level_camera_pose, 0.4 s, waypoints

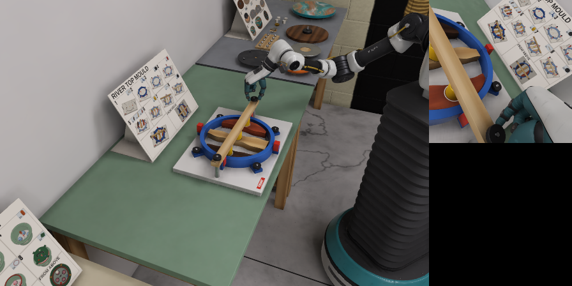R 158 853 1402, 0 100 0, -99 0 -13, 17, tips 14 24 125, 16 66 126, 6 45 70, -10 41 62, -22 40 56. Base. Camera 970, 0 61 79, 100 1 0
R540713600500600500401500487017t500500500i500500500m500500500r500500500l500500500 B500500500

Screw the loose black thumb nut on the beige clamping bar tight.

R540713601500600499401500487011t484505500i516496500m500500499l501500500
